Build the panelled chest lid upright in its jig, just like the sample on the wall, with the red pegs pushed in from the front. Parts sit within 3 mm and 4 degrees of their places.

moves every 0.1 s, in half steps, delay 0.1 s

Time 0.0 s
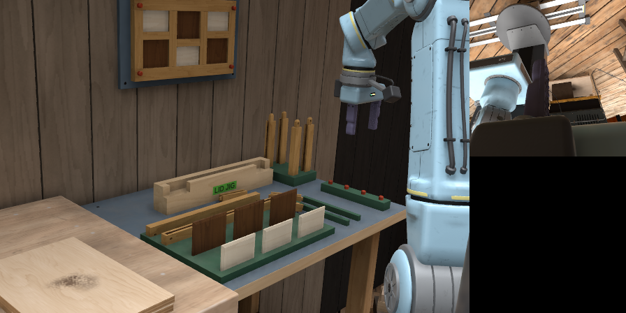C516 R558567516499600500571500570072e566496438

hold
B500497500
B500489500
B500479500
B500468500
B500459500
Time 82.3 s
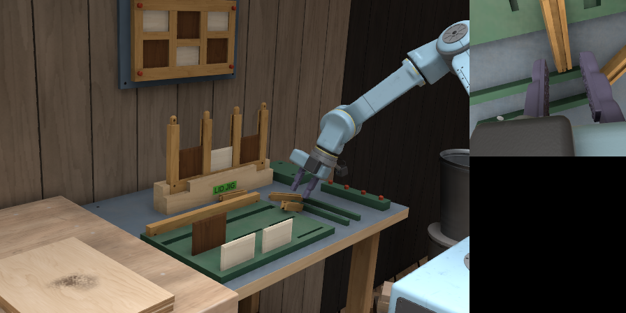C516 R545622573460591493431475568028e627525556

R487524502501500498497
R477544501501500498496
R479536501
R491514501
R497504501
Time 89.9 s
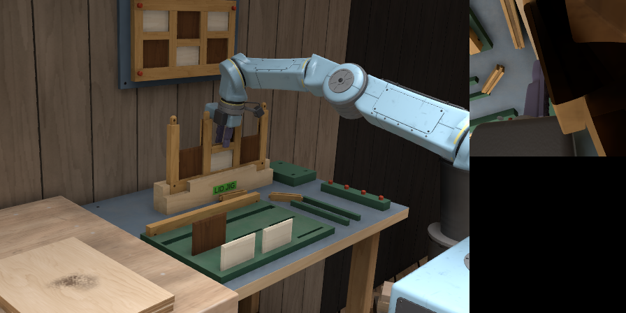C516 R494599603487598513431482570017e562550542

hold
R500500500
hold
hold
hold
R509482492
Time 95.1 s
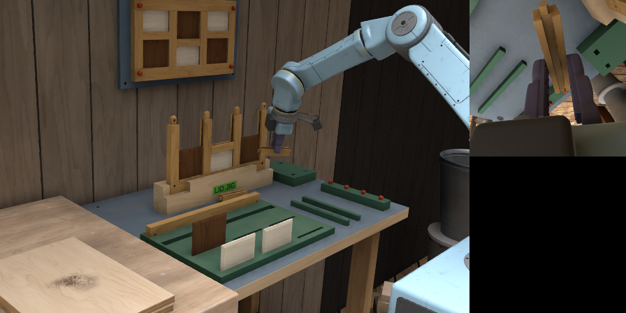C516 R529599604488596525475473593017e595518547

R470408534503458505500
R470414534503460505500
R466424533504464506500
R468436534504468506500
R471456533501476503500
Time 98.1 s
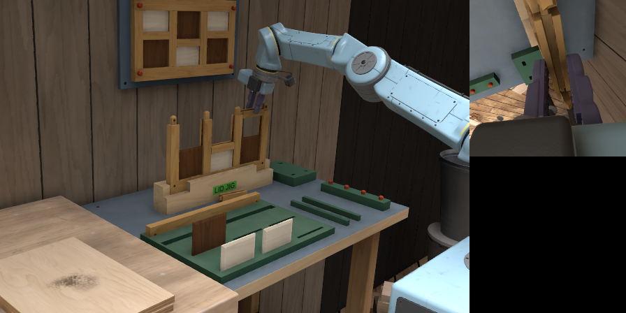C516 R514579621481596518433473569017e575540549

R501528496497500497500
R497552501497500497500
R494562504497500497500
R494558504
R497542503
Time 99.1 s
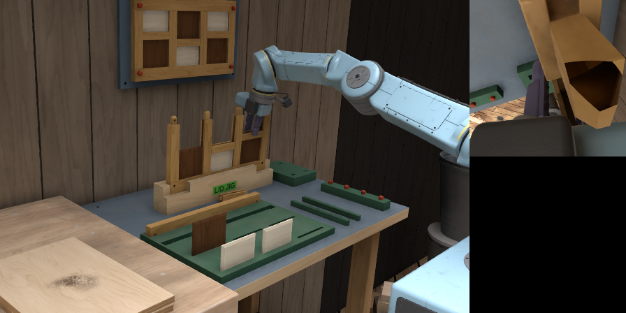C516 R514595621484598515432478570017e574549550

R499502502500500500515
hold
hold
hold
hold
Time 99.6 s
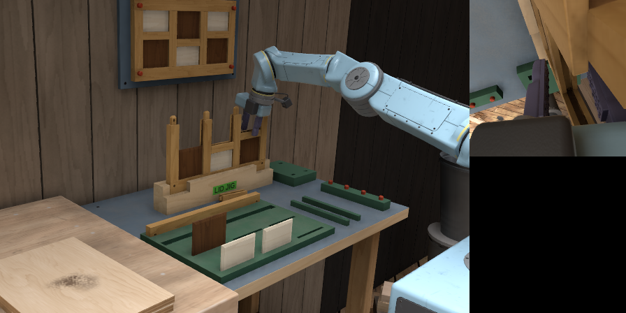C516 R514595621484598515432478570032e573549550

hold
R509480490
R521464480e556422508
R533462471e569416507
R532476464
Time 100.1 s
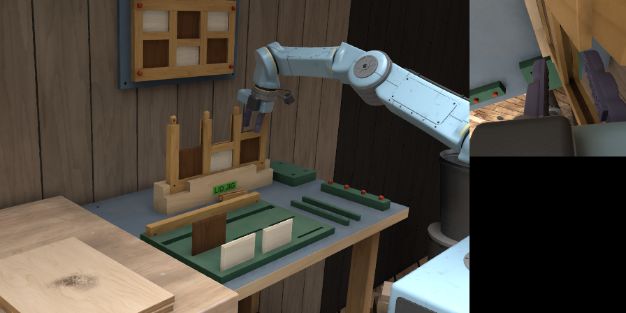C516 R516591619484598515432478570032e579541551

R536480461
R539482456500502500500
R545486445499508502500
R543494438497518503500
R523510449494534504500
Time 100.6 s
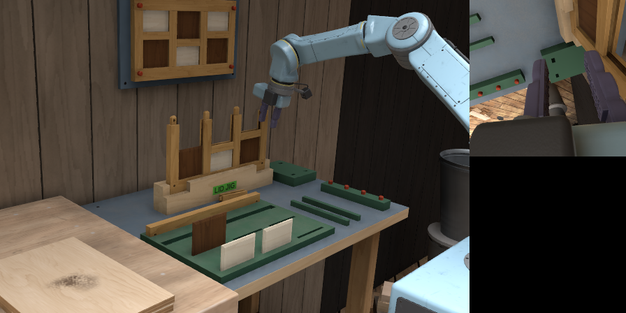C516 R527586607484597516434478571032e597520549

R495530463491548508500
R478540478491552508500e484506499
R471540484493554508500
R468542488493554508500
R468542488493554510500
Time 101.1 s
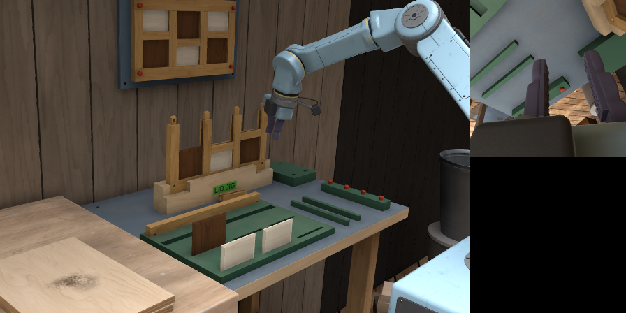C516 R526593598484597516471480594032e597515546

R470540490493554510500
R470538490493554508500
R468538490493554508500
R468540488493556508500
R470540490493554508500
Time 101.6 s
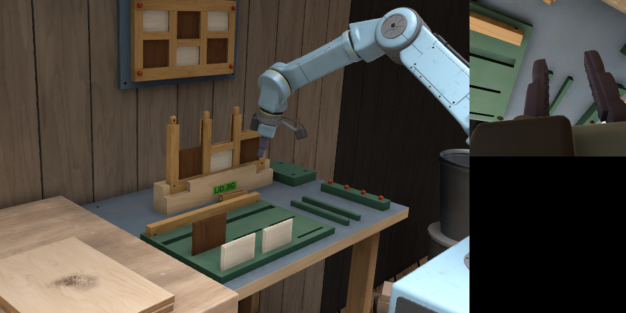C516 R517604595485597517523487596032e587520545

R470540490493554508500
R468542490493554508500e464528495
R465542491495552509497e463532497
R462550500495546509500e459546497
R459552510496536507500
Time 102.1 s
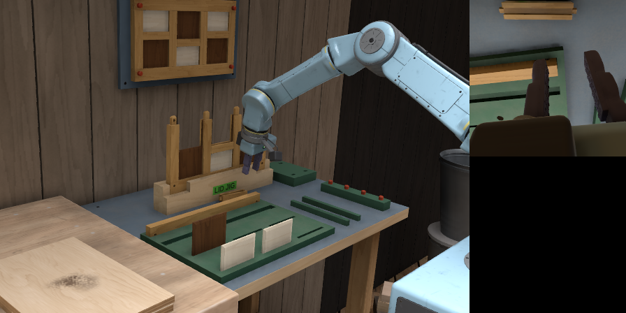C516 R509615592486597518569496573032e576527543

R464544520497520503500
R474532521
R487518513
hold
hold
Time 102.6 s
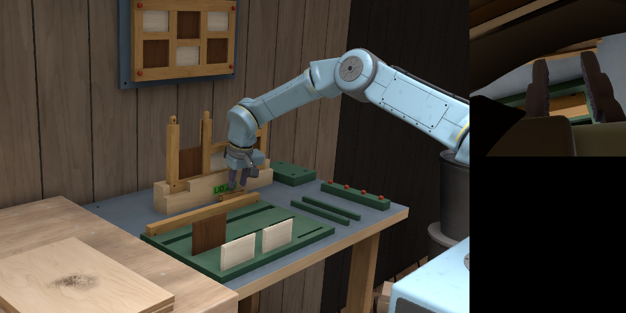C516 R500626596486597518580501560029e568541544

hold
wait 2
R499498502
hold
hold
R497502501
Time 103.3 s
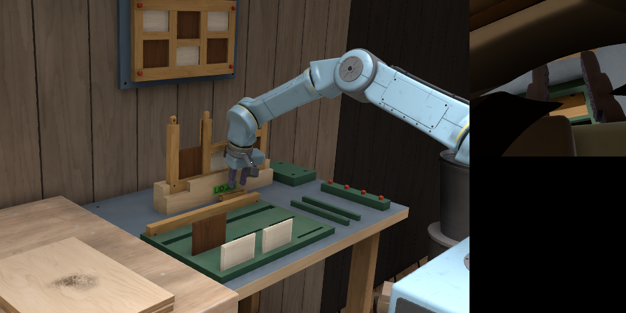C516 R500625596486597518580501560029e568541544

R494516506
R491528510
R494528506501502498500
R499516502
R514508502
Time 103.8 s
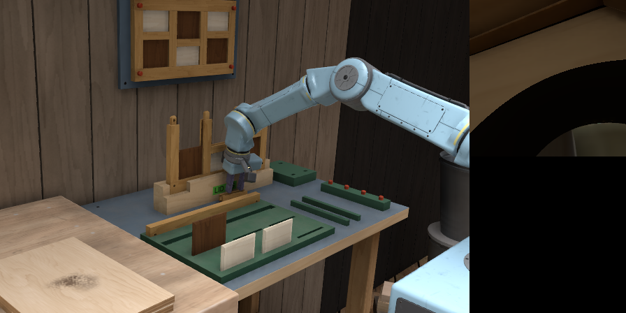C516 R499630597487597518581500559029e566546544

R530508503
R542506507500500500500
R544506508
R496502499
hold
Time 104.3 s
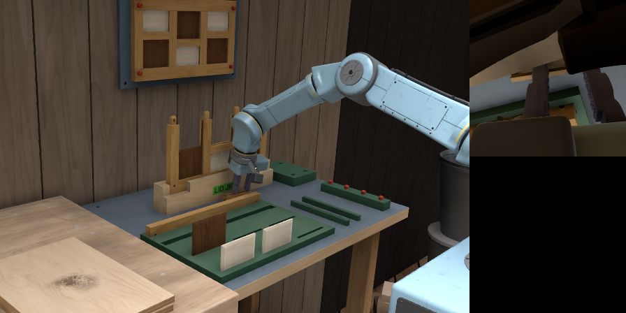C516 R504630598486597519581500559029e569544546

hold
hold
hold
R503482499
R505464497500496500500
R509462492505482497500
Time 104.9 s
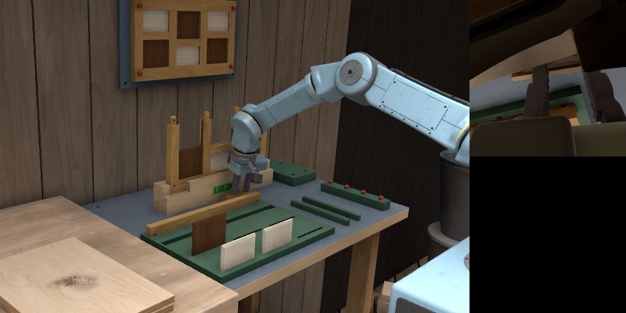C516 R503629598487597518581500559029e569542545

R514472488511466493500
R516480484514454490500
R515486486514448488500
R512492489514448488500
R509496492514448488500
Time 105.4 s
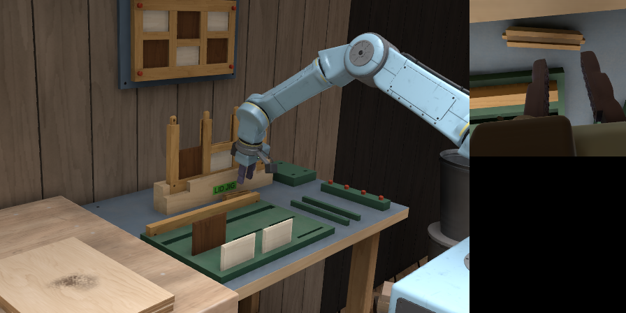C516 R507622594486596523557488582029e573532543

R509500492514448488500
R506502496514448490500
R503504497514448490500
R503508497514446488500
R503512497514448488500e512502508
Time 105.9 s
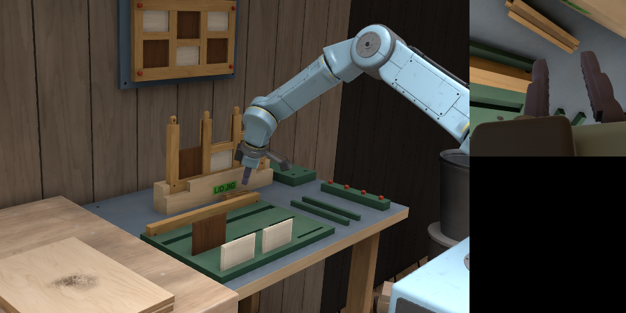C516 R509621593483594529509472596029e576528543

R501512498514450490500
R500514500514448490500
R500514500514448488500
R500512500511460491500
R498510499508470494500
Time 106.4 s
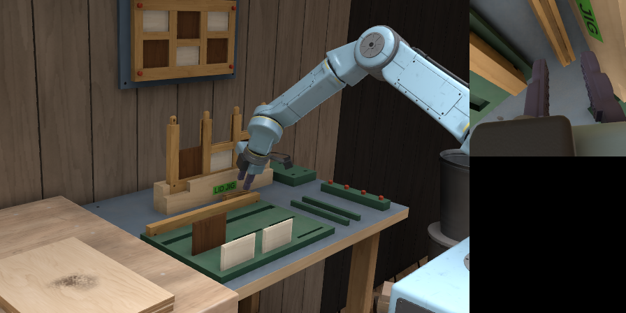C516 R509625592478592533459461582029e578529545

R498504499505484497500
hold
R500500500
hold
hold
hold
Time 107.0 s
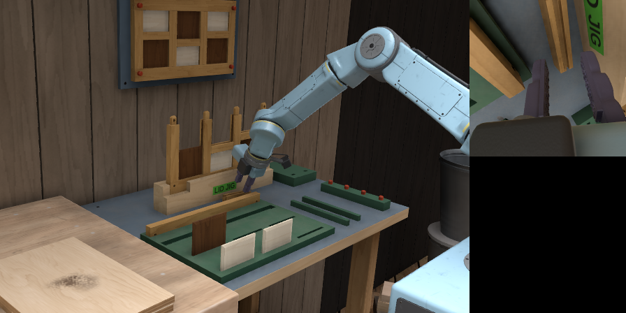C516 R509626592476591533447459574029e579530546

R493522510500500500497
R485542520502500501495
R486538518
R493514510
R499502504
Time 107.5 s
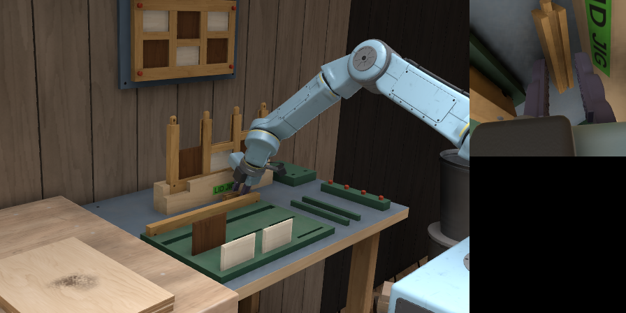C516 R506633596476591534447458574024e576536547

hold
hold
R500500500500500500476
hold
hold
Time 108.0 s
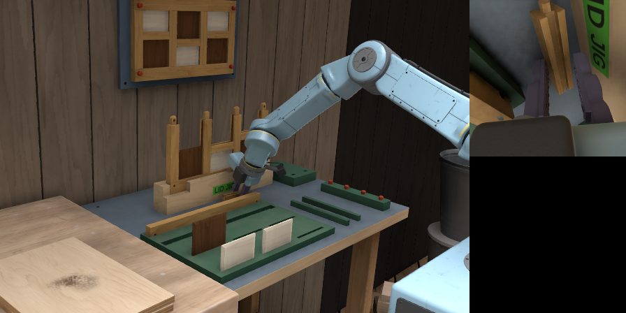C516 R506633596476591534447458574021e576537547

hold
hold
hold
R506486494
R509464484
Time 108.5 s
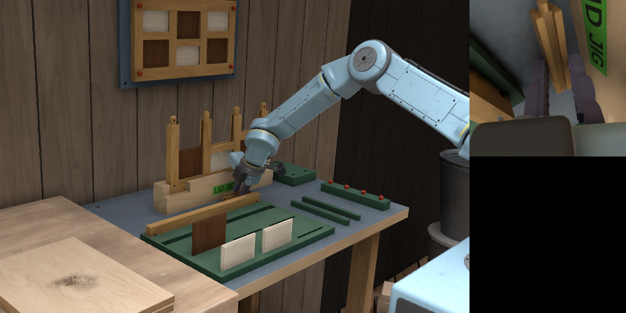C516 R507632596476591534447458574018e576537547

R507442473499500497500
R502430461499498496500
R497422451499494496500
R494416446499494496500e517438472
R487414448497494495500e517444472
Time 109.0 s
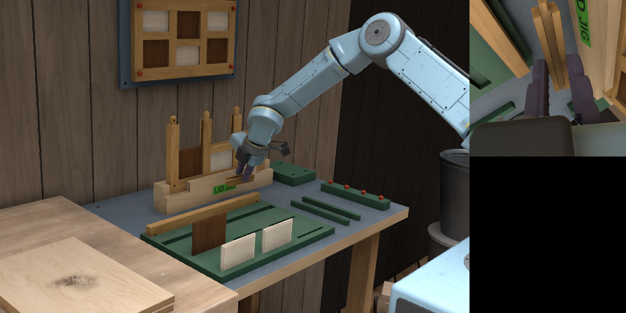C516 R507615586477591533444460572017e579522541

R481414456497494495500
R469414465497492495500
R459414476499492496500
R449414490499494496500
R441418500500494494500
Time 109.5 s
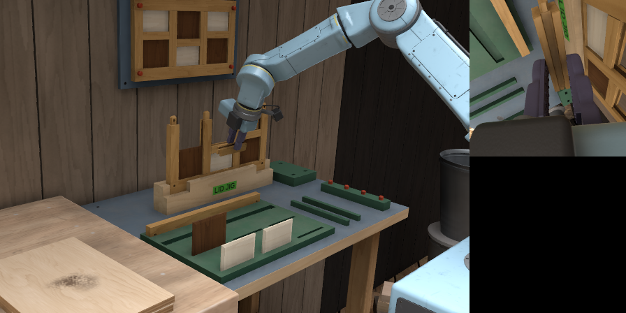C516 R500591576479593531437463569017e581510534

R437424507500494494500
R438430511499496496500
R443442515499496497500
R448456517501496498500
R454468519
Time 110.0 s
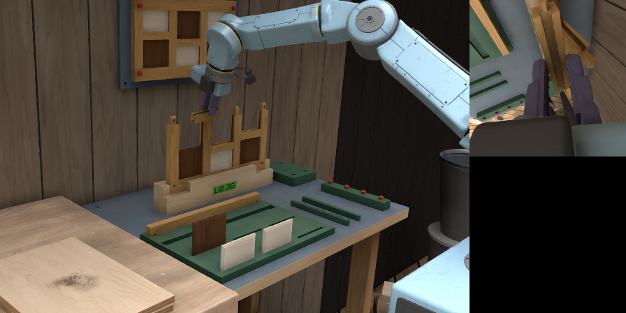C516 R483572578481594529433467566017e568516529

R462484521501498498500
R471500526
R479504520
R491502510
hold
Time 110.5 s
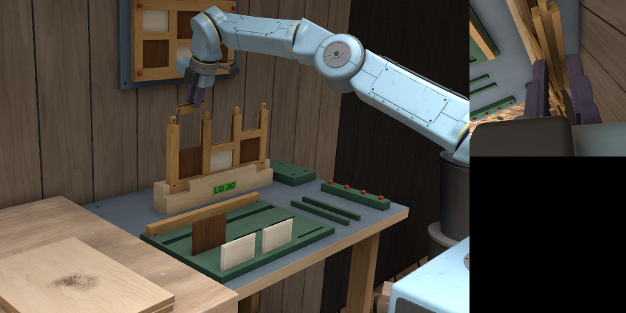C516 R475569583482594528431467565017e553533526

hold
hold
R499516497499502497500
R497530495497502497500
R493534496497500497500
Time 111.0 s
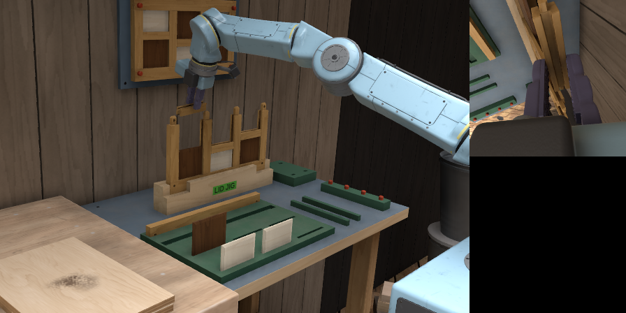C516 R475571583483594528432468566017e552535526

R497524497
R499518497496500501500
R500510500495500503500
R499508502495500503500
R500506500492500504500
